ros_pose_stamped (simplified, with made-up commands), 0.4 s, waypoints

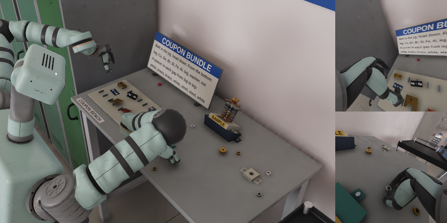R 538 -109 -4, 41 8 -91, 18 -98 0, 3, tips 15 27 90, 15 48 92, 6 37 55. L 568 313 154, 29 -24 -93, -64 -77 1, 35, tips 13 -7 93, 13 -72 94, 5 -36 62. Base. Camera -45 -854 937, 48 63 -61, 80 -60 0
right_pose: {position: {x: 0.5376, y: -0.1089, z: -0.0042}, orientation: {x: -0.973, y: -0.089, z: -0.214, w: 0.019}}
right_gripper: {position: 0.0033}
right_thumb: {thumb_x: 0.0148, thumb_y: 0.0267, thumb_z: 0.0901}
right_index: {index_x: 0.0153, index_y: 0.0484, index_z: 0.0916}
right_middle: {middle_x: 0.0056, middle_y: 0.0367, middle_z: 0.0555}
left_pose: {position: {x: 0.5676, y: 0.3133, z: 0.1545}, orientation: {x: 0.923, y: -0.333, z: 0.179, w: 0.067}}
left_gripper: {position: 0.0347}
left_thumb: {thumb_x: 0.0129, thumb_y: -0.0070, thumb_z: 0.0932}
left_index: {index_x: 0.0131, index_y: -0.0720, index_z: 0.0942}
left_middle: {middle_x: 0.0053, middle_y: -0.0364, middle_z: 0.0620}
base: {forward: 0.0000, left: 0.0000, turn_left: 0.000}

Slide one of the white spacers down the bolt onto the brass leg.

right_pose: {position: {x: 0.5419, y: -0.0897, z: 0.0462}, orientation: {x: -0.975, y: -0.063, z: -0.214, w: 0.013}}
right_gripper: {position: 0.0000}
right_thumb: {thumb_x: 0.0148, thumb_y: 0.0288, thumb_z: 0.0892}
right_index: {index_x: 0.0154, index_y: 0.0451, index_z: 0.0901}
right_middle: {middle_x: 0.0056, middle_y: 0.0372, middle_z: 0.0560}
left_pose: {position: {x: 0.5672, y: 0.3129, z: 0.1550}, orientation: {x: 0.923, y: -0.333, z: 0.179, w: 0.067}}
left_gripper: {position: 0.0352}
left_thumb: {thumb_x: 0.0128, thumb_y: -0.0069, thumb_z: 0.0932}
left_index: {index_x: 0.0127, index_y: -0.0726, index_z: 0.0948}
left_middle: {middle_x: 0.0053, middle_y: -0.0364, middle_z: 0.0621}
base: {forward: 0.0000, left: 0.0001, turn_left: 0.000}
